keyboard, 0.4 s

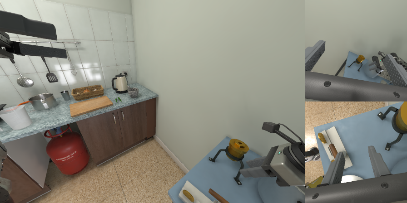R 315 350 190, -28 90 34, 83 5 55, 44. L -193 -4 230, 83 16 53, 56 -29 -78, 110. Base. Camera 556, 0 47 88, 100 0 0

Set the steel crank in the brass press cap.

R> a30 f52 s47 i11 q9 j7
